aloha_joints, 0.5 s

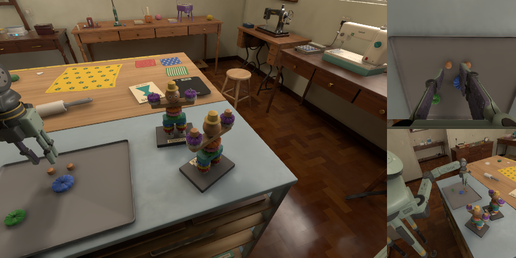R joints -62 104 81 84 77 100 -14, 757 175 930, 0 0 -100, -18 -98 0, 34. Torso joints 598. Base. Camera 231 -40 1337, 67 -37 -64, -48 -88 0
[-1.075, 1.811, 1.421, 1.464, 1.341, 1.744, -0.249, 0.28, 0.598, 0.000, 0.000, 0.000]

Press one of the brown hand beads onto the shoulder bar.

[-1.084, 1.800, 1.433, 1.461, 1.357, 1.733, -0.234, 0.28, 0.598, 0.000, 0.000, 0.000]
